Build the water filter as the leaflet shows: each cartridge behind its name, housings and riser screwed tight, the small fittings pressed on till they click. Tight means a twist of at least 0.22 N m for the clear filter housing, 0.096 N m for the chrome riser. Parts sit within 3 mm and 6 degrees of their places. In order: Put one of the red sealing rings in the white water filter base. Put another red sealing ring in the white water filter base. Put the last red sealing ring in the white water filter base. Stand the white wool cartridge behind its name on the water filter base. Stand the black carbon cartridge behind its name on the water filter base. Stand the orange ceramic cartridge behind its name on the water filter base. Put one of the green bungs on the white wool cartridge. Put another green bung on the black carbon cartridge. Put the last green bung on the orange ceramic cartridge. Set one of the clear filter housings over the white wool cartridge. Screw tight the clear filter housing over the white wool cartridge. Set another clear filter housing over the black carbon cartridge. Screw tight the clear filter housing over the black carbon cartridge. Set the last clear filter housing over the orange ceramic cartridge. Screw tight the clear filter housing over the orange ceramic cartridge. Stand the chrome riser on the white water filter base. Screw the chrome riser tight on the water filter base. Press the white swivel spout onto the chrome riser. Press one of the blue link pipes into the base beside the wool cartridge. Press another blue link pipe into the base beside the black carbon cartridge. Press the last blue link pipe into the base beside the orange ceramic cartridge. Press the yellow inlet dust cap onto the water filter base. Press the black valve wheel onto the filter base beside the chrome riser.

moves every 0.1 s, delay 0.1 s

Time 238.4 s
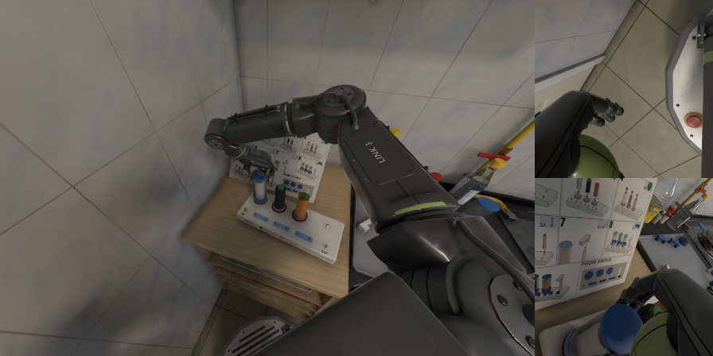C545 R494612364501600500597499525050t514513624i524577626m506578625r490543556l478542551e536542334 L439741204553561441570429489096t515512623i521394624m504394625r487393622l472396602e407622221 E475545

hold
R502499500
Rt503512499i499496499m500496499
R503498500499495501500t501505500i500498500m500498500
R503498500499489501500t500499500i500501500m500501500
R503498501499477501500t499497500i500503500m500503500
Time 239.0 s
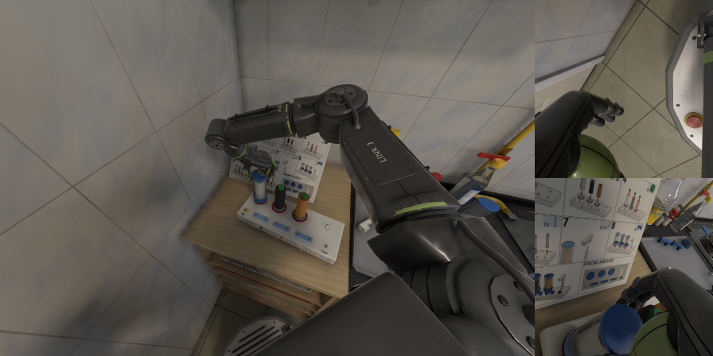C545 R494612364500600500595500532052t515510625i524577626m506578625r490543556l478542551e538541334 L439741204553561441570429489096t515512623i521394624m504394625r487393622l472396602e407622221 E475545

R502499500499465500500t499497500i500505500m500506500
R502499499499456500500e528487499
R501500499499450500500
R501500499499447500500i500501500
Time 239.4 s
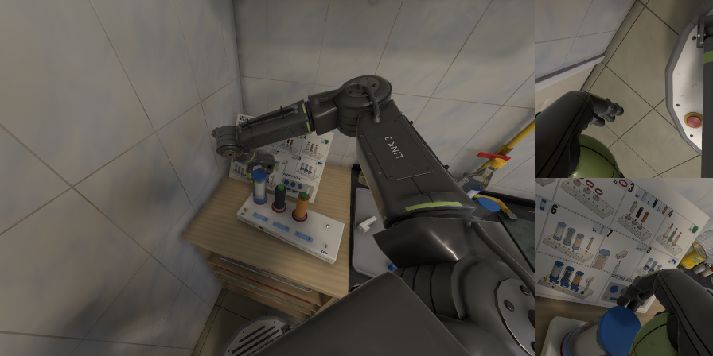C545 R494612364500600500559500581061t514507625i524582626m506583625r490543556l478542551e550536334 L439740204553561441570429489096t515512623i521394624m504394625r487393622l472396602e407622221 E475545

R501500499499446500500e546497495
R501500499499446500500i500502500r500499501l500500501
R501499499499446500500t500502500r500498504l500498504e546502490
R501500498499448500500t501502500l500499503
